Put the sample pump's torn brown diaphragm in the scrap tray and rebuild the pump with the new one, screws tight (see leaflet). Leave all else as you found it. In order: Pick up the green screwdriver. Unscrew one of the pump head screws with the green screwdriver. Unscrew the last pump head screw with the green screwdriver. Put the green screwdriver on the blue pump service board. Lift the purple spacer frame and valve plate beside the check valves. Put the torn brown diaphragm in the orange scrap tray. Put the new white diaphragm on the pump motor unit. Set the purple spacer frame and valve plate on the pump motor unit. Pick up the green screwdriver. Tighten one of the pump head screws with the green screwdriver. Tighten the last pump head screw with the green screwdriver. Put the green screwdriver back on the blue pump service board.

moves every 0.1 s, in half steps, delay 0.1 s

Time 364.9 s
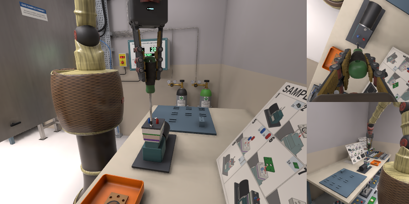C517 R500510358500600499596500529030e447384430

R498502502
hold
R499502504500508500500
R497502505500548500500
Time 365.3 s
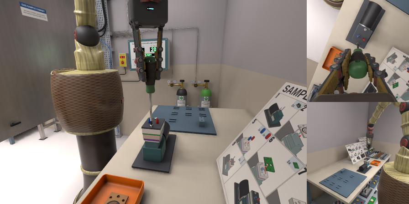C517 R500510358500600500596500528030e448384429

R495502505500592500500
R494502503500616500500
R495502505500620500500
R495502505500620500500
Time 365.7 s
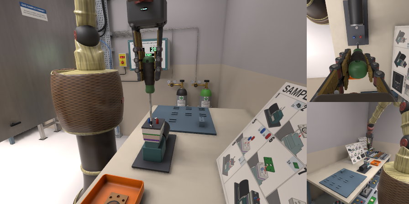C517 R500510358500600500593500464030e447384430

R495502505500620500500
R495502507502620500500
R495502507502620500500
R495502507502620500500
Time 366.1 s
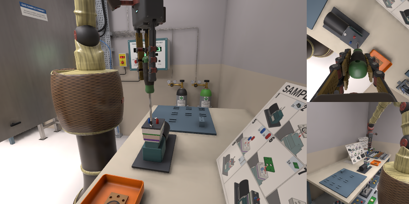C517 R500510359501600499533499406030e447384430

R497502508502620502500
R497502508502620502500
R499502508502620500500
R499504506502620500500
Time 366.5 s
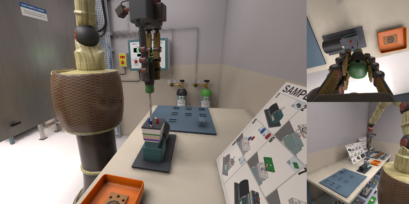C517 R500510359500600499449499414030e447383430

R499504506502620500500
R499504506502620500500
R499504506502620500500
R499504504502620500500
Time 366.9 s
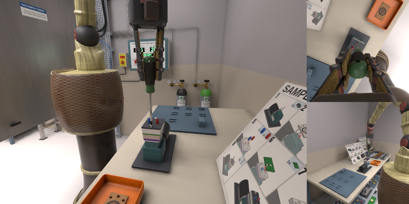C517 R500510360500600499401500484030e447384430

R499504504502620500500
R499504504502620500500
R499504504502620500500
R498504502502620498500
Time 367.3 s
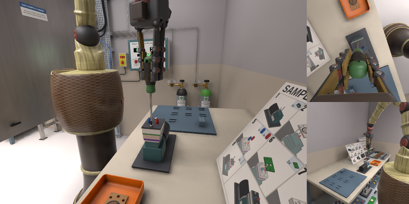C517 R501510359500600499424500565030e448384430

R498502502502612498500
R499494504502572500500
R499486504502520500500
R497484507502458500500
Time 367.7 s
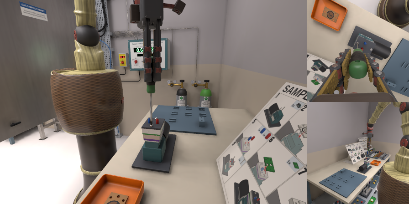C517 R501510359500600499476501597030e448384430

R495488507502410498500
R495494505500388498500
R494496503500384500500
R496496503500382500500
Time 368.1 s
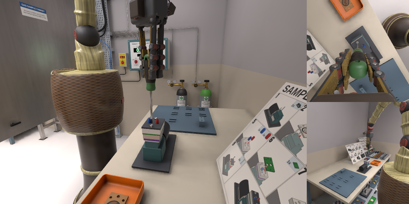C517 R501509360501600500422500563030e447383431

R496496503500382500500
R494496503500382500500
R494496503500382500500
R494496503502382500500
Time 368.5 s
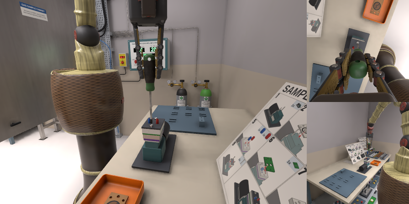C517 R500509360500600500402500481030e447383431

R496496503502384500500
R496496501500384498500
R496496501500382498500
R496496501500382498500
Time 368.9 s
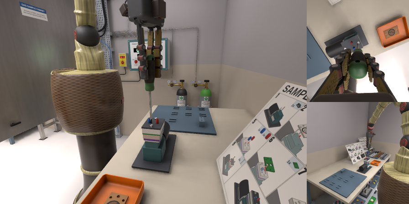C517 R500509360500600500450500413030e447383431

R498494498500382500500
R498496498500382500500
R498496500500382500500
R498498500500382498500
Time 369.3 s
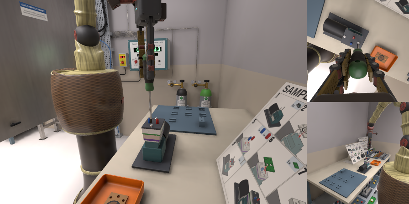C517 R500509359500600500535500406030e447383430

R498496502500382498500
R498496502500382498500
R500494502500382500500
R500496502500384500500
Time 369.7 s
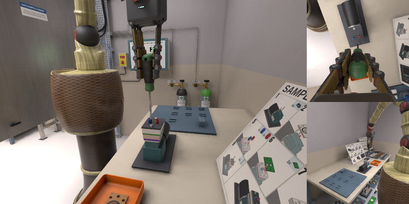C517 R500509359500600500594500466030e447383430

R500498502500392500500
R500506502500430498500
R498512502
R496508503500496500500
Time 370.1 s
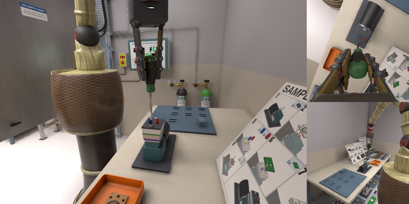C517 R500510358500600500596500528030e447384430

hold
hold
R496504503500548500500
R494504503500598500500
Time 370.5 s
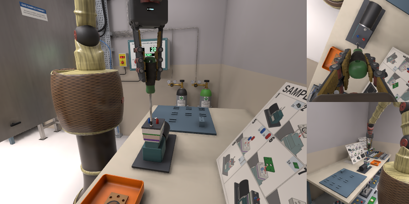C517 R500510358500600500597500525030e448384429

R495504505500618500500
R495504505500620500500
R495504505500620500500
R495504505502620500500
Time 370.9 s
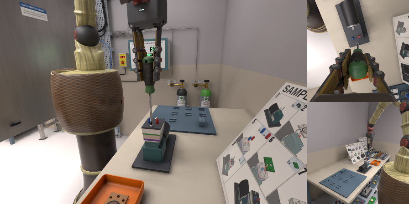C517 R500510359501600499583499445030e447384430

R495504507502620500500
R495504507502620502500
R495504509502620502500
R497504508502620500500
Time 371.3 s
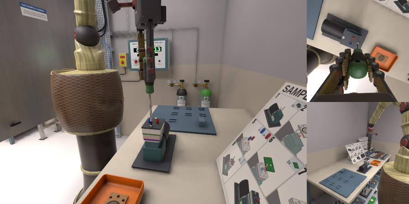C517 R500510359500600499511499401030e447384430

R497504508502620500500
R497504508502620500500
R499504508502620500500
R499504508502620500500
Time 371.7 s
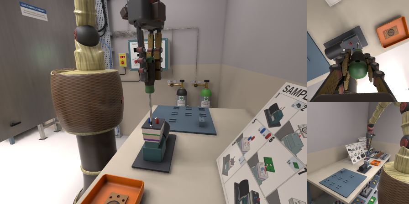C517 R500510359500600499431499427030e447384430

R499504506502620500500
R499504506504620499500
R499504504504620497500
R499504504502620498500
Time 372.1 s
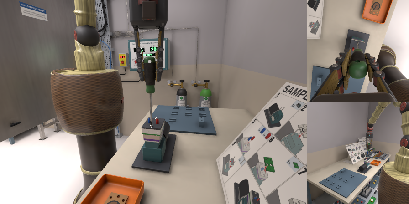C517 R500510360500600499400500505030e448384430

R499504504502620498500
R501504504502620500500
R500504502502620500500
R498502502502612498500
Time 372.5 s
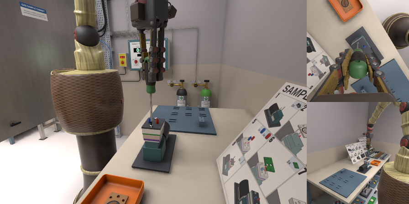C517 R501510359499600499440500580030e448384430

R496494503502572498500
R497486505502520498500
R497484507502458498500
R497488507500410498500
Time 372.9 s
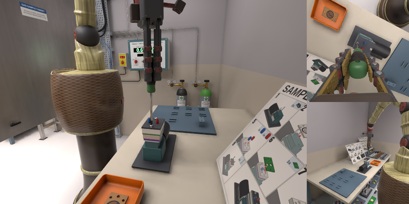C517 R501509359500600500472500596030e448384430

R495496505500388500500
R494496503500382500500
R496496503500382500500
R496496503500382500500
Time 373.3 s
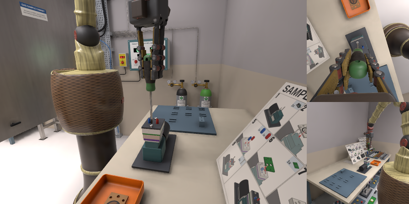C517 R501509360500600500411500545030e447383431

R494496503500382500500
R494496503500384500500
R494496503500384500500
R496496503502382500500
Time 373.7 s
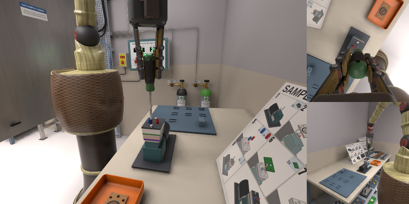C517 R500509360500600500408500461030e447383431

R496494501502382498500
R496496499500382498500
R496496499500382498500
R496496501500382500500
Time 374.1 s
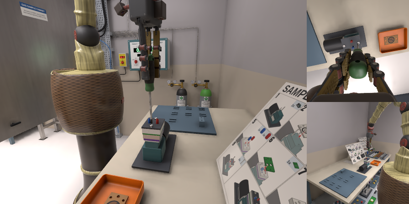C517 R500509359500600500471500404030e447383431

R498494500500382500500
R498496500500382500500
R498496500500382498500
R498498500500382498500
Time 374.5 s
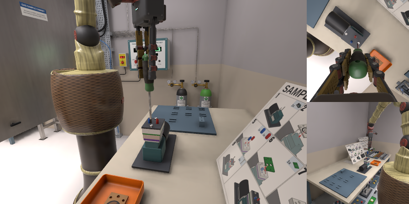C517 R500509359500600500554500416030e447383430

R500496502500384498500
R500496502500384500500
R500496502500382500500
R500498502500390498500
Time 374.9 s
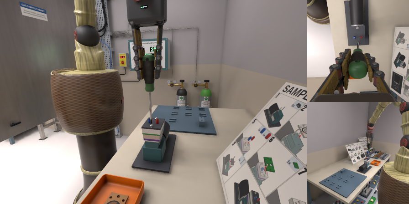C517 R500509359500600500599500487030e447384430

R500504502500430498500
R496512503500474500500
hold
R497504505
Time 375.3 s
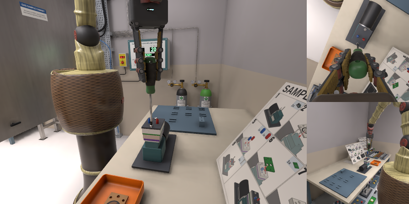C517 R500510358500600500596500529030e447384430

hold
hold
R496504503502548500500
R494502503502598500500
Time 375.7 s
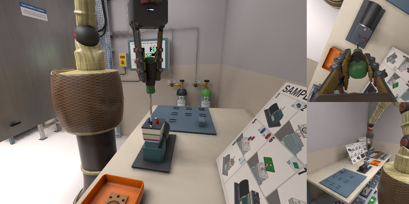C517 R500510358500600499597500525030e448384429

R495502505500618500500
R495502507500620502500
R495502507500620502500
R495502507502620500500
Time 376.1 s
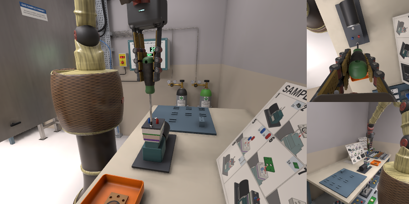C517 R500510359500600499583499444030e447384430

R493502507502620500500
R495502507502620500500
R495502507502620500500
R497502508502620502500
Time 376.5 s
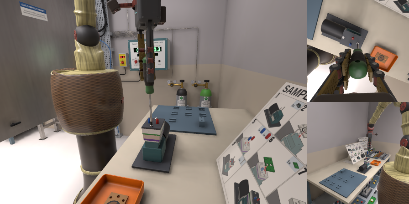C517 R500510359501600499511499401030e447384430

R497502508502620500500
R499502508502620500500
R499502506502620500500
R499504506502620500500
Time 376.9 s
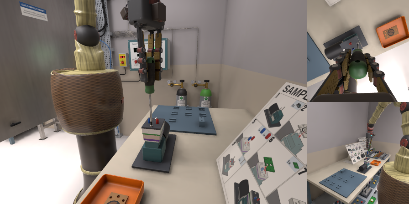C517 R500510360500600498431499427030e447384431

R499504506502620498500
R499504506502620498500
R499504504502620498500
R501504504502620500500
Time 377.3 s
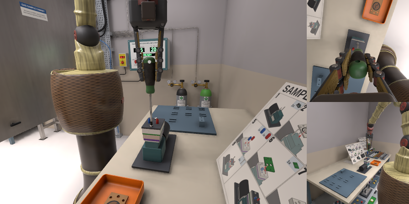C517 R500510360500600499400500505030e447384431

R500504502502620500500
R498504502502620498500
R498504502502620498500
R498502502500612498500
